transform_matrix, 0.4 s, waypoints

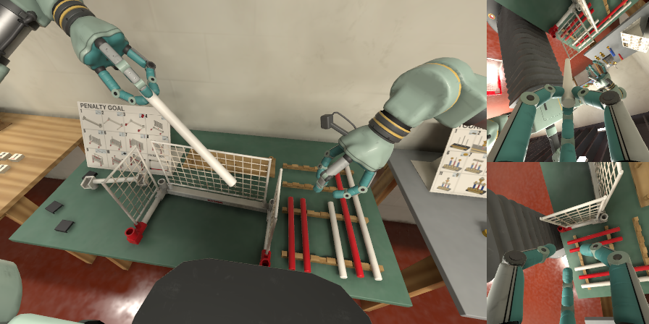R 405 -135 354, -14 40 -91, 62 -68 -39, 44, tips 0 -30 147, 26 15 147, -26 15 147. L 448 251 523, -28 -71 -65, 94 -35 -1, 14, tips 0 15 145, 12 -7 146, -13 -7 146. Base. Head 8 46. Camera 106 12 715, 68 10 -72, 14 -99 0
right matrix: 0.774 0.619 -0.136 0.405 0.614 -0.679 0.402 -0.135 0.157 -0.395 -0.905 0.354; gripper: 0.044; thumb: 0.000 -0.030 0.147; index: 0.026 0.015 0.147; middle: -0.026 0.015 0.147
left matrix: 0.219 0.935 -0.278 0.448 0.612 -0.354 -0.707 0.251 -0.760 -0.015 -0.650 0.523; gripper: 0.014; thumb: 0.000 0.015 0.145; index: 0.012 -0.007 0.146; middle: -0.013 -0.007 0.146
base: 0.000 0.000 0.000
head: 0.138 0.803

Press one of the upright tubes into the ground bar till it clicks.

right matrix: 0.910 0.410 -0.057 0.420 0.410 -0.874 0.260 -0.193 0.057 -0.260 -0.964 0.256; thumb: 0.000 -0.031 0.147; index: 0.027 0.015 0.146
left matrix: 0.224 0.935 -0.276 0.469 0.626 -0.355 -0.694 0.282 -0.747 -0.018 -0.665 0.574; gripper: 0.018; thumb: 0.000 -0.009 0.131; index: -0.018 0.010 0.122; middle: 0.019 0.011 0.120
